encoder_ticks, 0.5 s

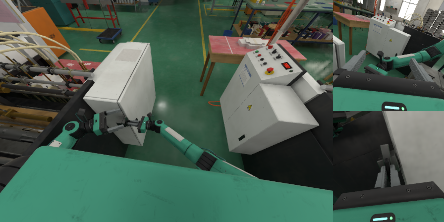R joints 26 -9 -59 55 125 -39 78, 470 319 823, 0 100 -1, 99 0 -17, 10. L joints -33 43 17 120 129 -51 100, 402 305 992, 50 -86 -7, -85 -51 12, 110. Torso joints 718. Camera 125 13 1499, 58 8 -81, 14 -99 0
2342,1948,1380,2673,3468,1609,2938,10,1673,2533,2239,3412,3520,1469,3187,110,718

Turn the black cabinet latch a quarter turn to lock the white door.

2382,1969,1292,2673,3611,1649,3497,0,1671,2533,2241,3413,3520,1469,3187,110,717
